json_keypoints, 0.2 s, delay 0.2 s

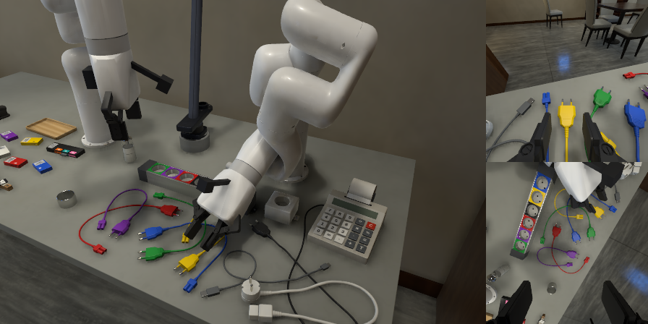R 389 37 1057, 0 4 -100, 96 28 1, 89. L 439 212 841, 77 -35 -54, -42 -91 0, 44. Camera 945 458 1390, -80 -24 -55, -29 96 0
{"right": {"points": [388.7, 32.6, 1177.0, 336.6, 22.4, 1056.4, 441.3, 52.5, 1057.8]}, "left": {"points": [347.5, 254.9, 905.0, 425.9, 183.5, 840.5, 452.7, 241.1, 840.6]}}

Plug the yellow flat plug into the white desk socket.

{"left": {"points": [357.7, 251.7, 881.6, 436.1, 180.3, 817.1, 462.9, 237.9, 817.2]}}
